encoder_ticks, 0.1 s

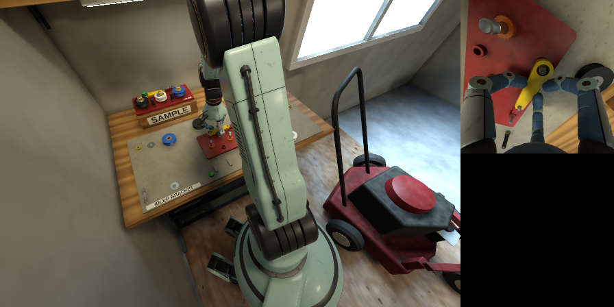R joints 45 17 112 11 44 -14, 300 -310 31, 0 0 -100, 79 -61 1, 24, tips 0 -25 132, 14 10 130, -14 9 130. Torso joints 193. Base. Camera 10 144 574, 27 -54 -80, -90 -44 0
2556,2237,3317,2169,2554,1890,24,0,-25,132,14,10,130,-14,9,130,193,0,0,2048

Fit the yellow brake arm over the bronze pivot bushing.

2556,2240,3318,2170,2550,1885,9,0,-15,125,15,2,128,-15,2,128,193,0,0,2048
